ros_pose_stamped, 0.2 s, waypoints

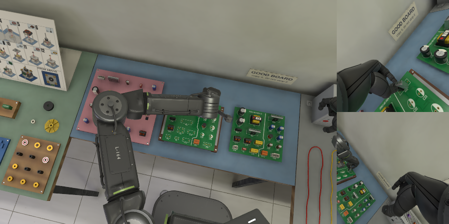R 439 -200 356, 0 0 -100, 97 26 0, 29, tips 13 10 104, 12 68 105, 6 37 63, -8 34 56, -18 32 50. L 530 65 64, -7 3 -100, -98 18 8, 0, tips 8 -31 103, 14 -47 105, 5 -37 53, -8 -36 47, -18 -35 43. Base. Camera 152 145 1009, 31 7 -95, 22 -98 0
right_pose: {position: {x: 0.4393, y: -0.2003, z: 0.3562}, orientation: {x: 0.610, y: 0.793, z: 0.000, w: 0.001}}
right_gripper: {position: 0.0295}
right_thumb: {thumb_x: 0.0125, thumb_y: 0.0102, thumb_z: 0.1043}
right_index: {index_x: 0.0121, index_y: 0.0680, index_z: 0.1051}
right_middle: {middle_x: 0.0055, middle_y: 0.0366, middle_z: 0.0626}
right_ring: {ring_x: -0.0081, ring_y: 0.0336, ring_z: 0.0556}
right_little: {little_x: -0.0178, little_y: 0.0325, little_z: 0.0501}
left_pose: {position: {x: 0.5296, y: 0.0649, z: 0.0638}, orientation: {x: 0.640, y: -0.767, z: -0.035, w: 0.019}}
left_gripper: {position: 0.0000}
left_thumb: {thumb_x: 0.0082, thumb_y: -0.0313, thumb_z: 0.1032}
left_index: {index_x: 0.0143, index_y: -0.0465, index_z: 0.1048}
left_middle: {middle_x: 0.0053, middle_y: -0.0375, middle_z: 0.0527}
left_ring: {ring_x: -0.0082, ring_y: -0.0360, ring_z: 0.0469}
left_little: {little_x: -0.0185, little_y: -0.0352, little_z: 0.0427}
base: {forward: 0.0000, left: 0.0000, turn_left: 0.000}

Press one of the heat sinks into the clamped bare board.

right_pose: {position: {x: 0.4394, y: -0.2000, z: 0.3562}, orientation: {x: 0.610, y: 0.793, z: 0.000, w: 0.001}}
right_gripper: {position: 0.0304}
right_thumb: {thumb_x: 0.0125, thumb_y: 0.0094, thumb_z: 0.1043}
right_index: {index_x: 0.0121, index_y: 0.0684, index_z: 0.1051}
right_middle: {middle_x: 0.0055, middle_y: 0.0366, middle_z: 0.0623}
right_ring: {ring_x: -0.0082, ring_y: 0.0340, ring_z: 0.0551}
right_little: {little_x: -0.0176, little_y: 0.0325, little_z: 0.0503}
left_pose: {position: {x: 0.5294, y: 0.0630, z: 0.0664}, orientation: {x: 0.744, y: -0.668, z: -0.020, w: 0.008}}
left_gripper: {position: 0.0010}
left_thumb: {thumb_x: 0.0172, thumb_y: -0.0543, thumb_z: 0.0922}
left_index: {index_x: 0.0184, index_y: -0.0225, index_z: 0.0912}
left_middle: {middle_x: 0.0052, middle_y: -0.0375, middle_z: 0.0543}
left_ring: {ring_x: -0.0082, ring_y: -0.0362, ring_z: 0.0468}
left_little: {little_x: -0.0180, little_y: -0.0352, little_z: 0.0436}
base: {forward: 0.0000, left: 0.0001, turn_left: 0.000}
